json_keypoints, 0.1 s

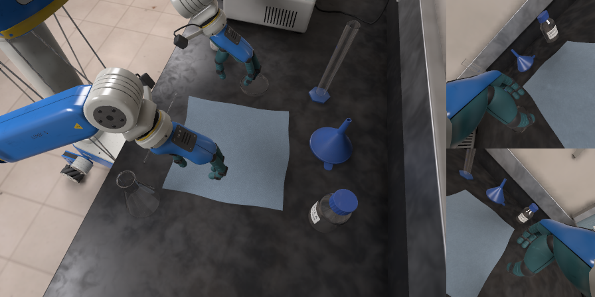R 676 -243 154, -1 0 -100, 99 17 -1, 49, tips 15 15 124, 21 79 125, 4 79 125. L 642 33 126, 0 0 -100, -99 -17 0, 49, tips 15 -15 124, 21 -79 125, 4 -79 125. Camera 813 -440 658, -19 44 -88, 91 41 1
{"right": {"points": [677.1, -243.3, 273.5, 642.3, -249.2, 153.8, 710.3, -237.5, 153.3], "thumb": [14.6, 15.0, 124.0], "index": [21.1, 79.1, 125.2], "middle": [4.1, 78.8, 124.9]}, "left": {"points": [641.8, 32.9, 246.4, 608.0, 27.2, 126.4, 675.8, 38.8, 126.5], "thumb": [15.3, -15.3, 124.3], "index": [21.0, -78.8, 125.5], "middle": [4.2, -79.3, 125.0]}}

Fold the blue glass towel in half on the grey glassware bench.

{"right": {"points": [705.2, -224.8, 231.7, 672.4, -231.7, 111.3, 740.7, -217.5, 112.1], "thumb": [14.6, 14.7, 123.8], "index": [21.1, 79.7, 125.2], "middle": [4.1, 79.0, 124.9]}, "left": {"points": [656.2, 26.5, 216.8, 623.0, 19.3, 96.6, 691.3, 33.4, 97.1], "thumb": [15.4, -14.8, 124.4], "index": [21.0, -79.7, 125.6], "middle": [4.2, -79.4, 124.4]}}
